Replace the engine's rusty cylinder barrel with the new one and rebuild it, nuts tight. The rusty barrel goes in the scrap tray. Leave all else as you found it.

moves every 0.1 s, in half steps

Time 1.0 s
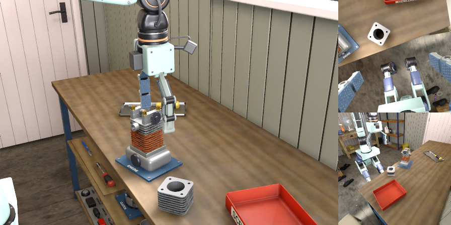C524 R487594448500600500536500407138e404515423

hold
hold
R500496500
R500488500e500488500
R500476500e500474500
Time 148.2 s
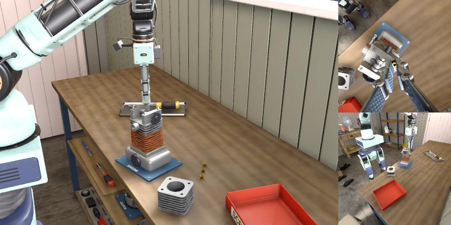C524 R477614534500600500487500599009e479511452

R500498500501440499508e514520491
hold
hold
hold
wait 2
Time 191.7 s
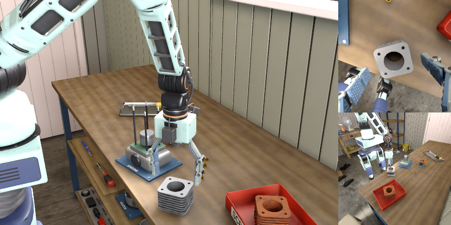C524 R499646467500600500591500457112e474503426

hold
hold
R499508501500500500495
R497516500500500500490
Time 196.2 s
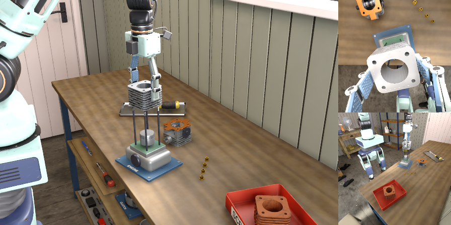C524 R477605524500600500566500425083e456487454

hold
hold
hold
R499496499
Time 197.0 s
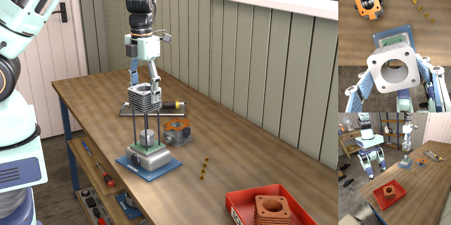C524 R477608524500600500566500425083e456488454

R499520499e517516505
R499530499e520520508
R499540499e519520515
R499548499
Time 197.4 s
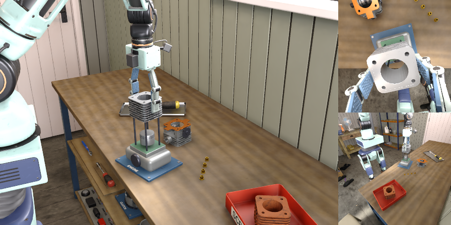C524 R477616524500600500566500425083e460491456

R499548499
R499544499
R500540500
R500536500
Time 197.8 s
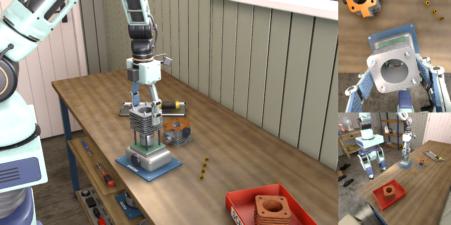C524 R477626524500600500566500425083e464496461

R499532499
R499540499
R499546499499500501500
R499544499
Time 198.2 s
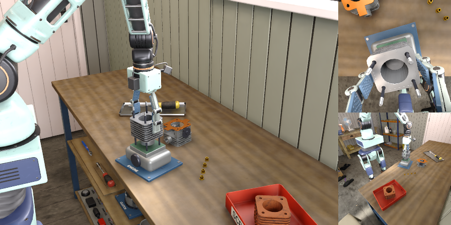C524 R477634524500600500566500425083e466500464

R499544499
R499540499
R499536499
R499532499
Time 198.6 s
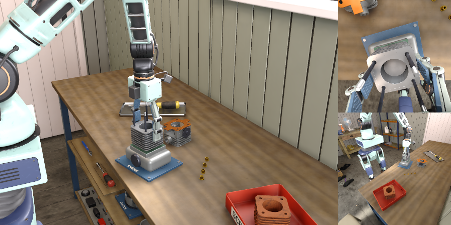C524 R477640524500600500566500425083e468504468

R499530499
R499522499e511518505
R499522499
hold
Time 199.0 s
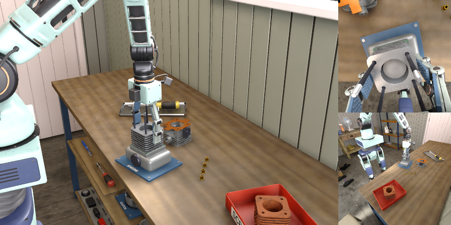C524 R477642524500600500566500425083e469505468

hold
R499510499
R499504499499500501518
R499502499
hold
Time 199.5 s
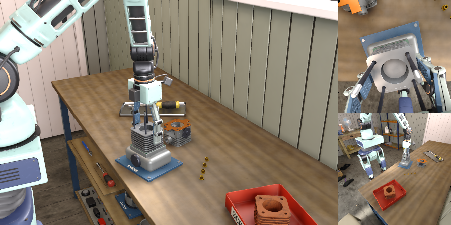C524 R477642524500600500566500425091e469505468

R499500499
R499498499
R500488500
R500476500
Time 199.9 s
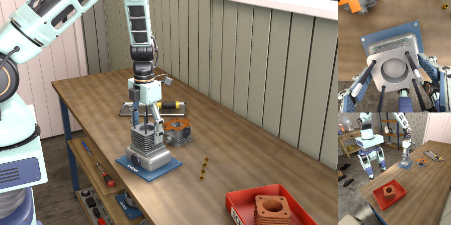C524 R477641524500600500566500425102e469505468

R500454500
R500432500
R500412500
R501402501500498500503
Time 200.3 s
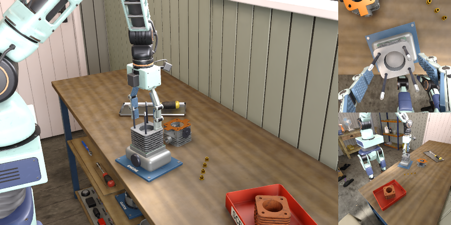C524 R477627524500600500566500425102e464497462

R507408510500490500503e478468465
R516424524500478500505
R530450543499460501500
R541470564499442501505
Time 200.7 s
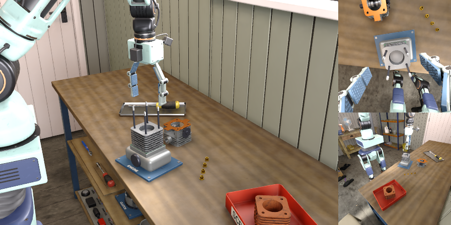C524 R480610529500600500578500437108e462493457

R549488578500428500500
R556498585500418500506
R558504587501416499500
R556508585501418499505e535584556
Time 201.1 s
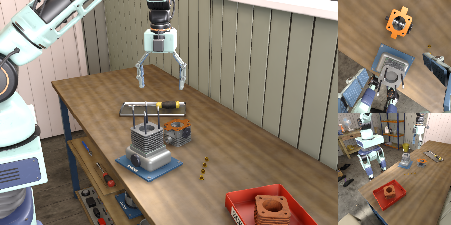C524 R492609547499600499600500491119e472508468

R548522574501426499500
R539544560501434499500
R528568543503444497503
R519586529503454497505
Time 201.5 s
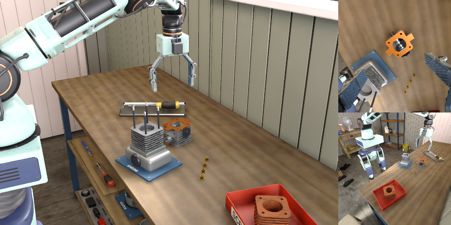C524 R500617560499600499591501540127e476526479

R513596518501462499500
R510602515501466499500
R507592513501472499500e507562515
R504574507501480499500e506550508
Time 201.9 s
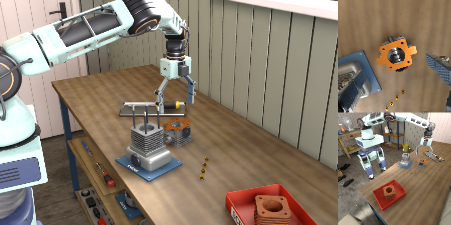C524 R503638564499600499578501563129e477540485

R503548503503490497500e506530506
R501528501501496499500
R500512503
hold
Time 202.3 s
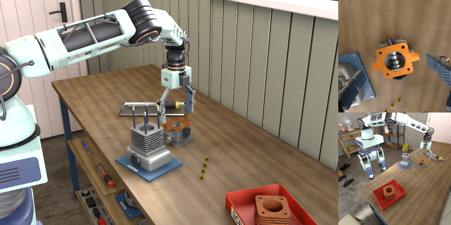C524 R503646564500600499574500567129e478546486

hold
hold
R500506497
R501514499
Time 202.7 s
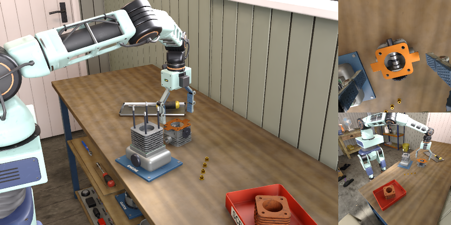C524 R503646564500600500575500567129e478546486

R500522500500498500500
R500528500
R500530500
R500526500
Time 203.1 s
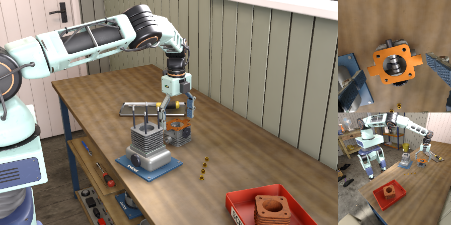C524 R503652564500600500574500567129e478549487

R500518500
R500508500
R500502500
R500502500500500500483
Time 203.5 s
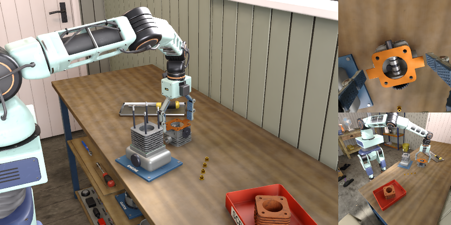C524 R503654564500600500574500567129e478550487

hold
hold
hold
R501498499
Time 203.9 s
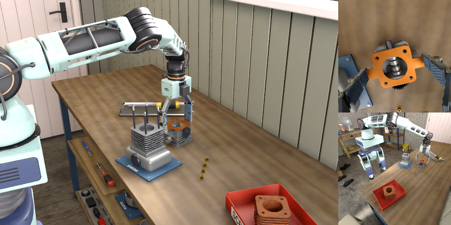C524 R503654564500600500574500567115e478551488

R500488497
R499474499
R497452497
R494430494
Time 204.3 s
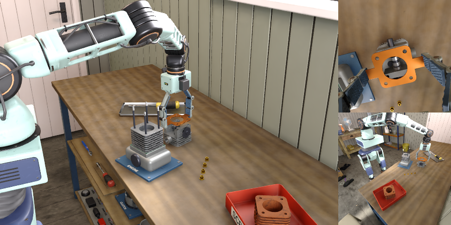C524 R503647563500600500574500567115e478546486

R493410490
R490400485e502438469
R490396482
R488400480
